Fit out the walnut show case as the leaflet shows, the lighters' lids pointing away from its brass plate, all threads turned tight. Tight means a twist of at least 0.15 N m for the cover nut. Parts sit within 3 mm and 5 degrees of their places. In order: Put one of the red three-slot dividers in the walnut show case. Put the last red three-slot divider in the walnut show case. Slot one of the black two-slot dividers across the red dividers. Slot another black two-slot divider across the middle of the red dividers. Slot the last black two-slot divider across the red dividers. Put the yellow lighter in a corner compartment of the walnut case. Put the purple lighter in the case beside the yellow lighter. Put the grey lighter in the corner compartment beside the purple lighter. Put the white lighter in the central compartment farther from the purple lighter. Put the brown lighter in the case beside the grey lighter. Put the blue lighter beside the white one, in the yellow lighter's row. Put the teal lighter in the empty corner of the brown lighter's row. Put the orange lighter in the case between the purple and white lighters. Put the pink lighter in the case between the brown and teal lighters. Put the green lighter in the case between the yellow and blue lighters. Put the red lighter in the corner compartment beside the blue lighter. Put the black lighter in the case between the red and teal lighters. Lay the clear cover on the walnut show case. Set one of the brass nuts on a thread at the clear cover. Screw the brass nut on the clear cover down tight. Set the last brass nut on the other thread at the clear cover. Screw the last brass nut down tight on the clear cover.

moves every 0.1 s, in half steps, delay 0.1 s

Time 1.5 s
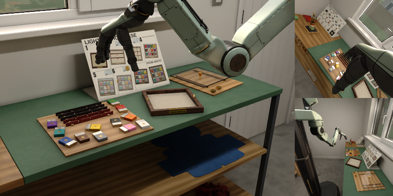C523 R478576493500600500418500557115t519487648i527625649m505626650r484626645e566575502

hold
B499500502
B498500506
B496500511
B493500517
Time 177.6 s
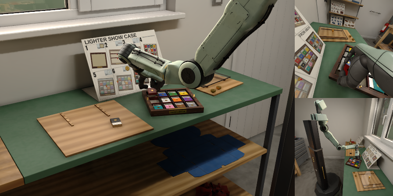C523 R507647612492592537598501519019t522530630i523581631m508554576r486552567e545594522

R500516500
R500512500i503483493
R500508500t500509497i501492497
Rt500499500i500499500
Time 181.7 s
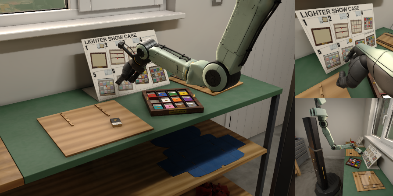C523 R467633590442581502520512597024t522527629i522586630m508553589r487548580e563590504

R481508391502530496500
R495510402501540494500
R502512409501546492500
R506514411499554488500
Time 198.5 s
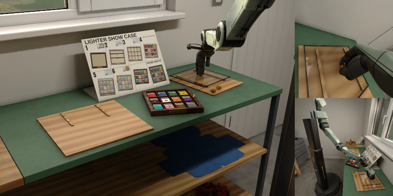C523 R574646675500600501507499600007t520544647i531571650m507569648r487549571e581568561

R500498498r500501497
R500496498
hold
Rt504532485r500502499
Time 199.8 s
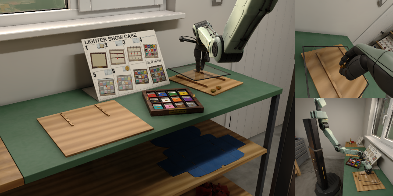C523 R569635661500600500541500591007t520544647i532571650m507569648r487552567e574581546

R472492429498550498500
R469494423498550498500t504531486
R464494418498550498500
R460494412498546498500
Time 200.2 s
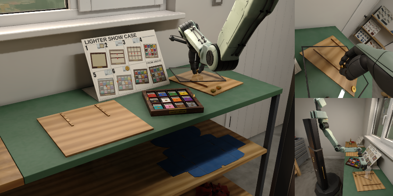C523 R562634645500600500572499569007t520544647i532571650m507569648r487552567e568586538

R453494407498542498500
R449498403498534498500t504530486m500488494
R447500405498522498500
R443502408496506498500
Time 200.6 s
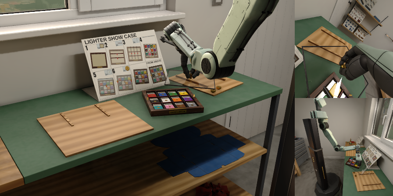C523 R550633622501600501587498549007t520544647i532571650m507569648r487552567e563590529

R439502410496490500500
R436504415498474500500
R435506423498460498500
R440508432498456498500
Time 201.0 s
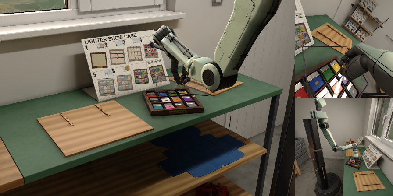C523 R537634606502600500577498564007t520544647i532571650m507569648r487552567e564595514

R447508442498458500500
R463512458498468502500
R481516476498482502500i495478490
R493514489
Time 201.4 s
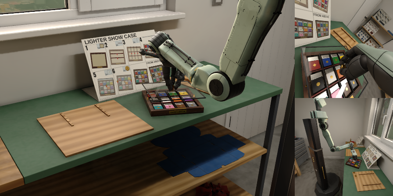C523 R529638597502600500559499580007t519544647i533571649m507569648r487552567e567598506

hold
R498500500500500500500
R500498500
hold
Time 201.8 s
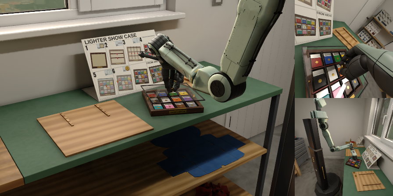C523 R529638597502600500559499580006t519545647i533570649m507569648r487552567e567598505

R500502498504504498500
R497508494507512493500
R497510494507512493500
R498506498504504496500
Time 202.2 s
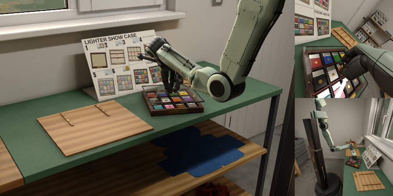C523 R528640596506600504564494577006t519545647i533570649m507569648r487552567e566598505

R498502500t505530486i494478490m501487494
R500502500500500498500
R500504498
R500504498
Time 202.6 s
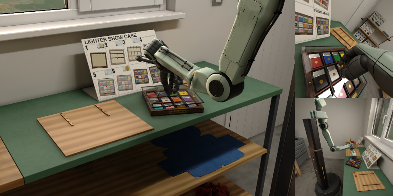C523 R528641596507600504564492576006t520544647i534569649m508570649r487552567e566598505

R500504500t504529487m499488494
R502502500500500502500t504528488m499489495
R502502500
R502504500500500502500t504527489i492480491
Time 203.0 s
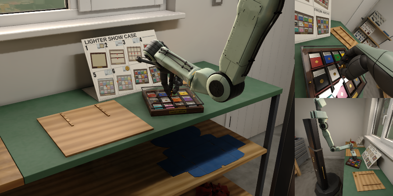C523 R528642596506600504564493576006t520544647i534569649m508570649r487552567e566598505

R502506500500500502500
R502506500498500502500t505527489
Rt506529488i496479491
R502508498t507530487
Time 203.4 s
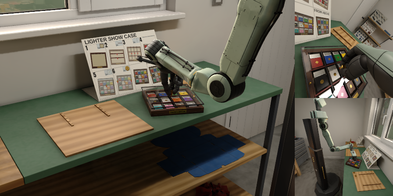C523 R528642596504600504564494577008t519543647i530571649m508569649r487552567e567598505

hold
Rt507531486i497478490m500488494
hold
R502504498
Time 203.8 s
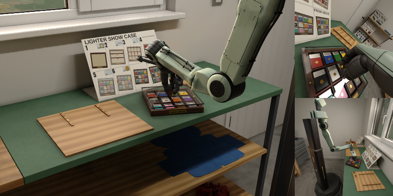C523 R528642596505600504564494577007t519544647i531571649m508569648r487552567e567598505

R500500498
R500496498500502498500i496477490
R500494496502504496500
R500492498
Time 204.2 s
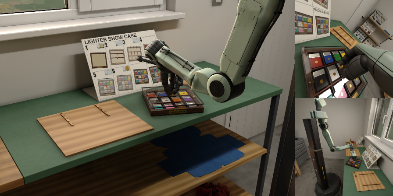C523 R529641596506600504565493576007t520544647i532571649m508569649r487552567e566598505

hold
hold
R500498500t505530487i494477489m499489495
hold
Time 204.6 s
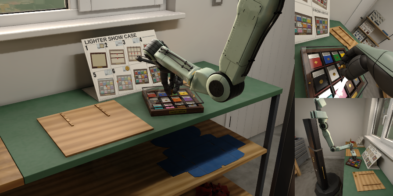C523 R529641596507600504565493575007t520544647i533570649m508569648r487552567e566598505

hold
R500494500498500500500t506529487
R500490500
hold
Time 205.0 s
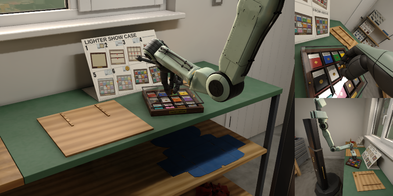C523 R528640596506600503565493575007t520544647i533570649m508569648r487552567e566598506

R500500500
R498502500500500498500
R498502500502500496500
R500502500
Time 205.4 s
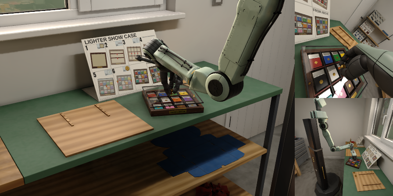C523 R528640596508600503565492575007t520544647i533570649m508569648r487552567e565598506

R502500502500500500500
R502498502
R498498500500502500500
R498500498
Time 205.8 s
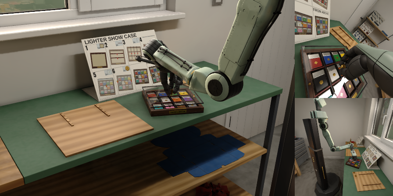C523 R528641596508600503566492575006t520544647i533570649m508569649r487552567e565598506

R498500496500500500500
R500500496
R502498496500498500500
R504498498
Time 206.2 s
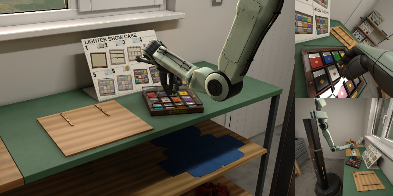C523 R528641596508600503565492575006t520544647i533570649m508569649r487552567e565598506

R504500500
R500500502
R498500502
R498500502500502502500
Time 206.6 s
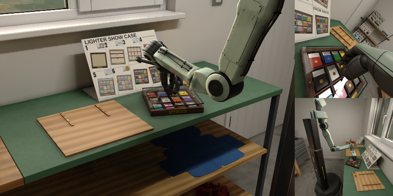C523 R528642596508600503565492576006t520544647i533570649m508569649r487552567e565598506

R500502500500502504500
R500502500500498504500
hold
R500500500
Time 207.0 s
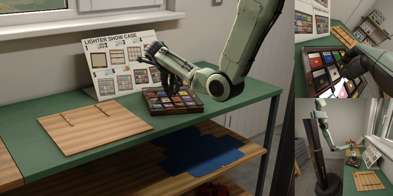C523 R529642596506600503565494576006t520544647i533570649m507569649r487552567e566598505

R500500500500502500500
R500500498
R500498498500502502500
R500500500
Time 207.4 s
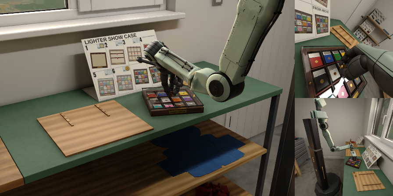C523 R529643596505600503566495575006t520544647i533570649m508569649r487552567e566598505

hold
hold
hold
R500502500t507528488m500489495
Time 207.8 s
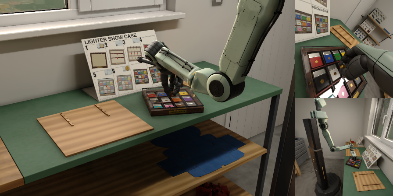C523 R529643596505600503566495575006t520544647i533570649m507569649r487552567e566598505

R498504500500500498500
R498506498
R498506498
hold
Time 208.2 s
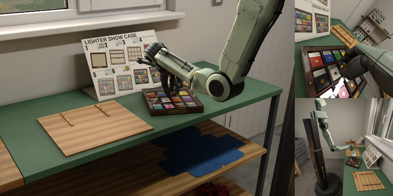C523 R529644596506600503566494575007t520544647i534570649m508569649r487552567e566598505

R500504500t505521492i494482493m500492497
Rt502507498i497494498m500497499
Rt500499500i501500500m500501500
R500502498498500500500i501500500
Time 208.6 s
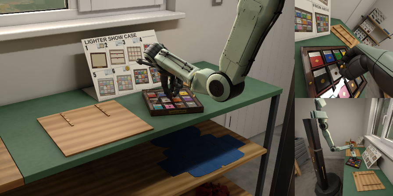C523 R529645596506600503566494575009t520543648i533571650m508570649r487552567e566598505

Rm500501500
Rt500499500i499500500m500501500
Rt500497500i499502499m500503500
Rt500492500i500507499m500508500r500498503
Rt500492500i499508499m500510500r500497507
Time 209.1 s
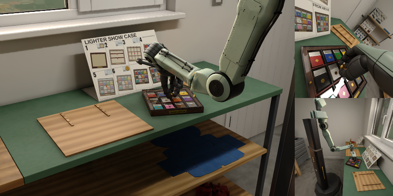C523 R529645596505600502566495575016t520540647i534575649m508574649r487552568e566598505

Rt500491501i497508500r500497508
Rt499493502i497502501m500502501r500498508
Rt499494502r500499506
Rr500500504
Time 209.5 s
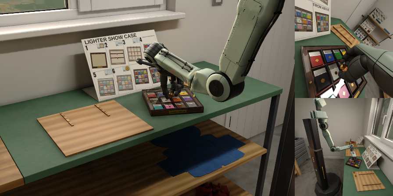C523 R529645596505600502566495575029t520533648i531581649m508581650r487548577e566598505

hold
hold
R502478502500496500500
R509456505500488500500t500494501i500502500m500502500
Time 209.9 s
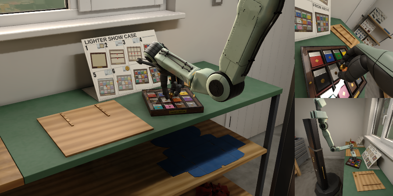C523 R529643596505600502565495576031t519530649i531580650m508580650r487549579e566598505

R528460517500468500500t500499500
R547478527500448500500
R556488528500440500500t500502499
R554492528500442502500
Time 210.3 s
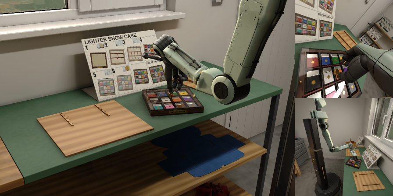C523 R536637600504600503541496591034t519529649i531582650m508582650r487549579e574600500

R549494527500446502500
R547496527500448500500
R545496527500450500500
R545498525500452502500
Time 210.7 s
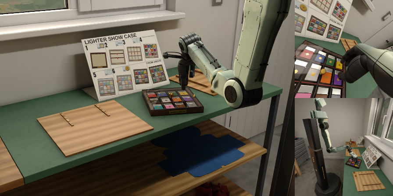C523 R546636606503600503501497600033t519530649i531582650m508582650r487549579e580601497

R545498523500452502500
R545498525500452500500
R543498525500452500500
R543498527500450500500
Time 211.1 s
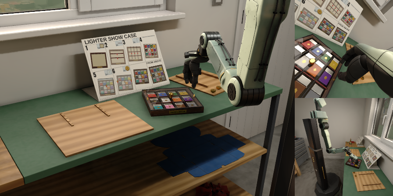C523 R556635612501600503465498594033t519530649i531582650m508582650r487549579e582600502

R547500527498446500500
R552502528498444500500
R554504532498440498500
R556506532498438498500
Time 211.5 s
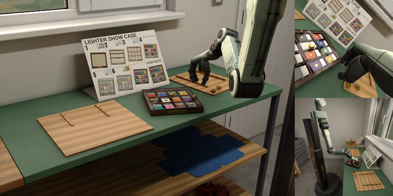C523 R568636618500600502425499567033t519530649i531582650m508582650r487549579e587597517

R554506532498438498500
R552506530498440498500
R548508529498444498500
R545514525498450498500
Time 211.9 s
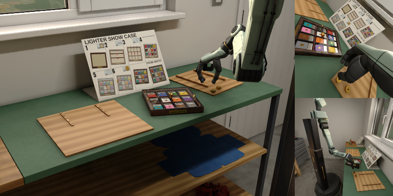C523 R578637624500600501405500532033t519530649i531582650m508582650r487549579e594587537

R537520520500460498500
R519526512500478500500
R506528503
R500516500500498498500
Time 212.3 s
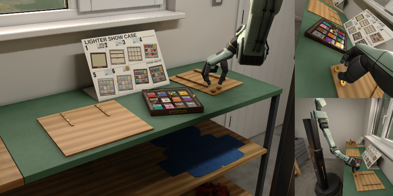C523 R584642628500600500400500507033t519530649i531582650m508582650r487549579e598580547

hold
R500500500
hold
R500502498
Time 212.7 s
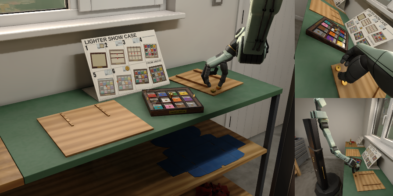C523 R584644628500600500400500507033t519530649i531582650m508582650r487549579e597580547

R495506491500502500500
R492512487
R495518491
R498518496
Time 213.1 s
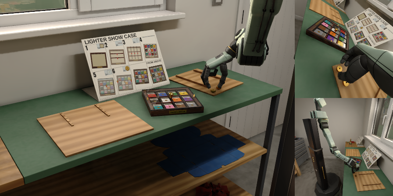C523 R583646626501600500400501508033t519530649i531582650m508582650r487549579e597582545

R500518498
R500516500
R500512500
R500506500
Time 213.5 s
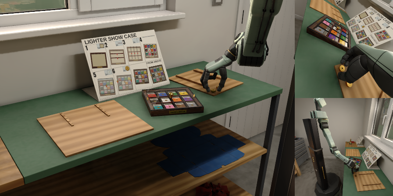C523 R583650626500600500400500508033t519530649i531582650m508582650r487549579e597581545

hold
hold
Rt500502500i500498500m500497500
Rt500505500i500495500m500494500
hold
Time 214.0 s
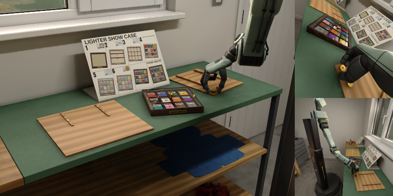C523 R583650626500600500400500508027t519533649i531579650m508578650r487549579e597581545

Rt500504500i500495500m500494500
Rt500504500i500496500
hold
Rt500500499i500499500
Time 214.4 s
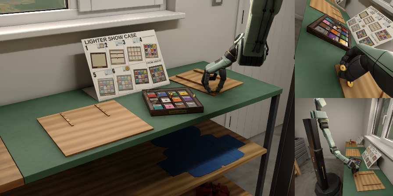C523 R583650626500600500400500508019t520536649i531575650m508574650r487549579e597581545

Rt501509498i499496499m500494498r500500498
Rt502518494i498491497m500490495r500500496
Rt502523492i498489496m500488494
Rt502521493m499489495r500500496
